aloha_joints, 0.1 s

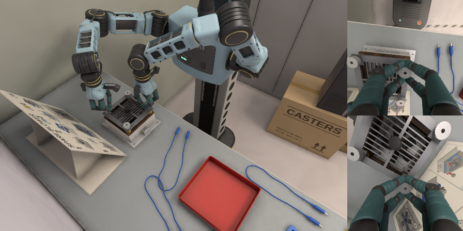R joints 108 34 -96 85 -76 95 -162, 517 -151 126, 0 0 -100, 84 54 0, 0, tips 19 -6 131, 19 6 131, -19 6 131, -19 -6 131. L joints 148 -2 -131 97 -26 62 154, 395 -28 126, 0 0 -100, -10 99 0, 0, tips 19 5 131, 19 -7 131, -19 -6 131, -19 7 131. Torso joints 605. Base. Camera 789 454 806, -47 -41 -78, -63 78 -3
[2.584, -0.035, -2.278, 1.685, -0.450, 1.087, 2.682, 0.00, 0.019, 0.005, 0.131, 0.019, -0.007, 0.131, -0.019, -0.006, 0.131, -0.019, 0.007, 0.131, 1.883, 0.597, -1.682, 1.488, -1.321, 1.659, -2.826, 0.00, 0.019, -0.006, 0.131, 0.019, 0.006, 0.131, -0.019, 0.006, 0.131, -0.019, -0.006, 0.131, 0.605, 0.000, 0.000, 0.000]

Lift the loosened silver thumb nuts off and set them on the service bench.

[2.595, -0.026, -2.269, 1.674, -0.445, 1.114, 2.675, 0.00, 0.019, 0.001, 0.129, 0.019, -0.002, 0.128, -0.019, 0.000, 0.128, -0.019, 0.002, 0.129, 1.906, 0.590, -1.687, 1.477, -1.302, 1.671, -2.829, 0.00, 0.018, -0.002, 0.129, 0.019, -0.001, 0.128, -0.019, -0.001, 0.128, -0.019, 0.002, 0.128, 0.605, 0.000, 0.000, 0.000]
